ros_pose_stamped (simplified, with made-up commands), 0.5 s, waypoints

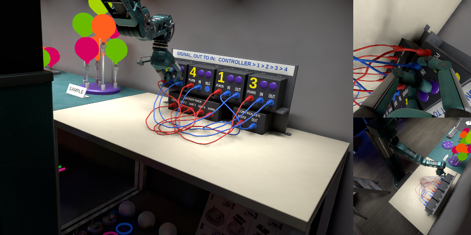R 674 160 133, 57 -2 -82, 82 -2 57, 34, tips 0 30 107, 20 11 152, -20 11 152. Base. Camera -373 -567 367, 80 52 -29, 56 -82 8
pose: {position: {x: 0.6741, y: 0.1597, z: 0.1326}, orientation: {x: 0.685, y: 0.665, z: 0.208, w: 0.214}}
gripper: {position: 0.0337}
thumb: {thumb_x: 0.0000, thumb_y: 0.0298, thumb_z: 0.1067}
index: {index_x: 0.0199, index_y: 0.0115, index_z: 0.1522}
middle: {middle_x: -0.0197, middle_y: 0.0114, middle_z: 0.1522}
base: {forward: 0.0000, left: 0.0000, turn_left: 0.000}

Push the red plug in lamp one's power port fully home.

pose: {position: {x: 0.6369, y: 0.1611, z: 0.1639}, orientation: {x: 0.675, y: 0.641, z: 0.269, w: 0.247}}
gripper: {position: 0.0323}
thumb: {thumb_x: 0.0000, thumb_y: 0.0297, thumb_z: 0.1067}
index: {index_x: 0.0196, index_y: 0.0113, index_z: 0.1519}
middle: {middle_x: -0.0194, middle_y: 0.0109, middle_z: 0.1517}
